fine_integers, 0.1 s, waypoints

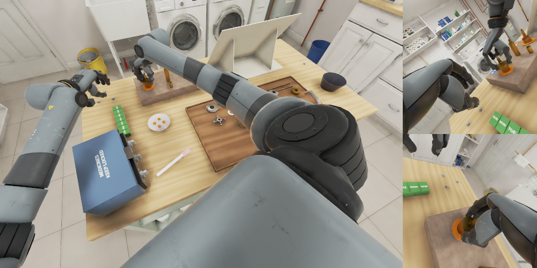R 758 -260 87, -2 3 -100, 93 37 0, 34, tips 16 22 123, 26 72 124, 6 72 124, -13 40 63. L 744 -80 148, 33 -33 -88, -62 63 -47, 32, tips 17 -23 124, 26 -71 125, 6 -71 124, -15 -71 121. Base. Head -40 57. Camera 103 -47 589, 42 -36 -83, -65 -76 0
75764,-26040,8741,-17487,-25688,-274,3352,1597,2164,12330,2580,7171,12405,560,7162,12402,-1318,4024,6297,74430,-8001,14824,-10916,26657,-6551,3156,1711,-2271,12381,2569,-7079,12473,560,-7074,12438,-1474,-7107,12112,0,0,0,-7031,9871

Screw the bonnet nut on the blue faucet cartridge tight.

75889,-25987,8820,-22504,-21354,-258,1915,1897,4764,11629,2474,5728,12059,560,5862,12002,-1318,4024,5997,74439,-7885,14812,-10894,26592,-6660,3170,1718,-2240,12386,2551,-7088,12470,560,-7078,12461,-1475,-7132,12110,2,-4,0,-6975,9812
